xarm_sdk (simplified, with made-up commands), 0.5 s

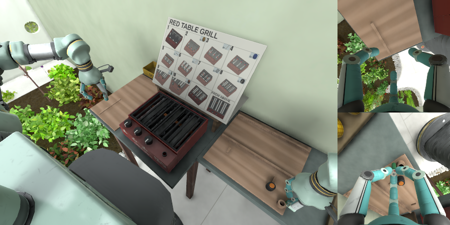R 424 -433 52, 0 0 -100, -25 97 0, 8, tips 0 -12 146, 11 6 146, -10 5 146. L 412 418 141, 0 0 -100, -11 -99 0, 74, tips 0 45 147, 39 -22 146, -39 -23 146. Base. Camera 117 -200 676, 51 39 -77, 54 -84 -7
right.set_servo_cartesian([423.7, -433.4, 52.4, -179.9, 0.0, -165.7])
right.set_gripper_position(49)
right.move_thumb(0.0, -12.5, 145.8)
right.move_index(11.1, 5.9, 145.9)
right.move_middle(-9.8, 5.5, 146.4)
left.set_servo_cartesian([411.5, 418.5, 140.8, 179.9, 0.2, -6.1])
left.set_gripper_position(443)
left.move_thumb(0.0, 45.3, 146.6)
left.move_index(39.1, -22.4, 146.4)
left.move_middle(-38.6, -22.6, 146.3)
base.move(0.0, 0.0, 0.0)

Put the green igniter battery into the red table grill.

right.set_servo_cartesian([423.5, -432.4, 82.8, -179.9, 0.0, -165.7])
right.set_gripper_position(0)
right.move_thumb(0.0, -4.1, 141.3)
right.move_index(-1.0, -0.3, 139.3)
right.move_middle(3.1, -1.6, 138.8)
left.set_servo_cartesian([411.4, 418.5, 140.9, 179.9, 0.2, -6.1])
left.move_thumb(0.0, 45.4, 146.5)
left.move_index(39.8, -22.3, 147.0)
left.move_middle(-38.5, -22.4, 146.2)
base.move(-0.1, -0.1, 0.0)
